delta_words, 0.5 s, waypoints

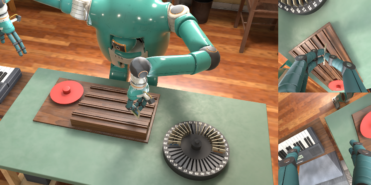R -587 846 1141, 0 100 0, 80 0 -60, 126, tips 0 -75 146, 12 74 147, -12 74 147. L -7 898 805, -5 99 11, -77 3 -64, 0, tips 0 7 144, 12 -7 146, -12 -7 146. Base. Camera 1039, 0 71 70, 100 0 0

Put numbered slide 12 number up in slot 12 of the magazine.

R right 0 tipaway 0i500500500m500500500 L right 204 down 7 near 28 tipaway 6 cw 32t500472480i500523487m500525486 B500500500
